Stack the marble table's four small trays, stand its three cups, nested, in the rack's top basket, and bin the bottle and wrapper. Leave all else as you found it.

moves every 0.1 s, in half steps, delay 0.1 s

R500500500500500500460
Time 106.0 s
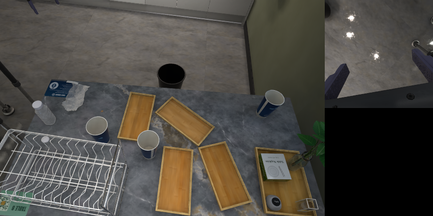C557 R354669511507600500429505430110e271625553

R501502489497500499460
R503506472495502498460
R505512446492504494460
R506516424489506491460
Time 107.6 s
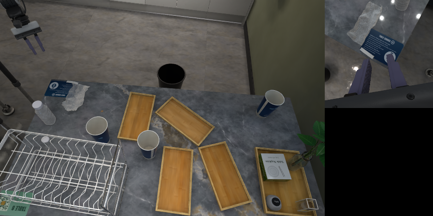C557 R359683439529586459418499442027e303639547

R508522383480508486500
R508520383480508486500
R507520390481506488500
R506518401483506489500
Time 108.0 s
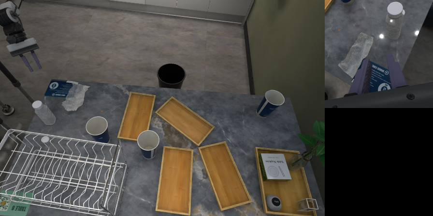C557 R360688413534576444415499447027e322646534

R507514422486504490500
R506510443489504493500
R504506469494502496500
R502502487
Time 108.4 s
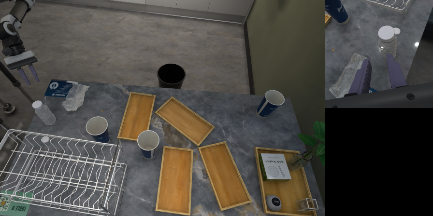C557 R361690401536570438413499450027e329652527

hold
hold
hold
B502501500
B507504500
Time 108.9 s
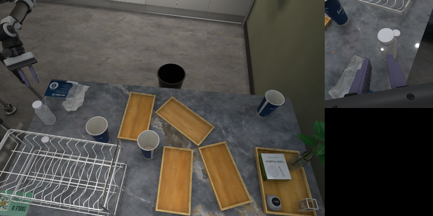C557 R361690400536569438413500450027e330653526

B515508500
B523512500
B531516501
B537520501
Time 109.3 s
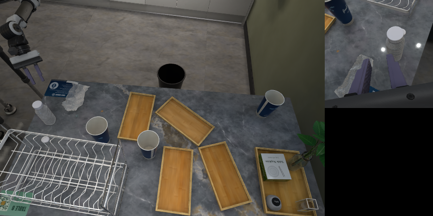C557 R368690403536569438414500450027e335653529

B543524501
B549527500
B554529500
B559531500
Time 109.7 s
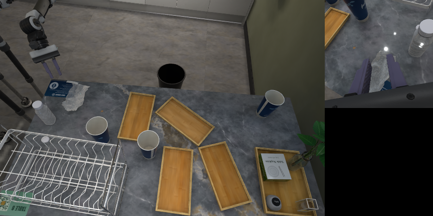C557 R386690413536569438414500450027e352653538

B562533501
B564535501
B566536501
B567536501
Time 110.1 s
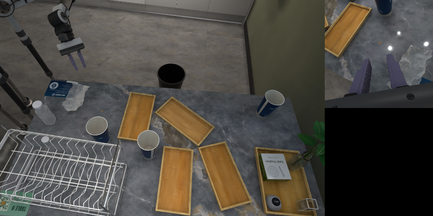C557 R412690427536569438414500450027e377653551

B566536501
B565535501
B563534501
B560532501
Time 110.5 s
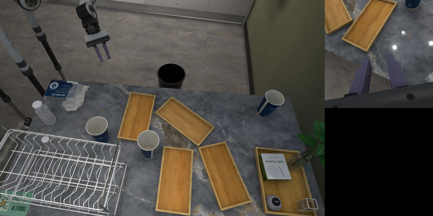C557 R439690442536569438414500449027e404653566

B556531500
B552528500
B547525500
B541522501
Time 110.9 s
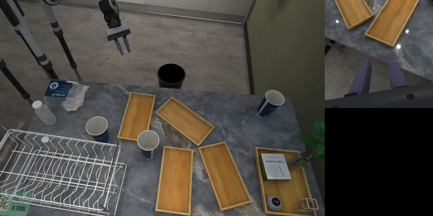C557 R462690454536569438414500449027e427653579

B534518501
B526514501
B519510500
B511507500
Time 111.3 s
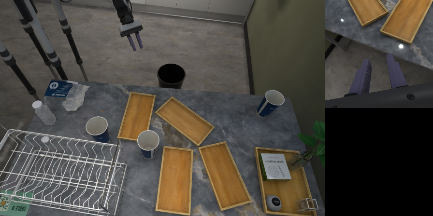C557 R475690462537569438414500449027e442653587

hold
hold
hold
hold
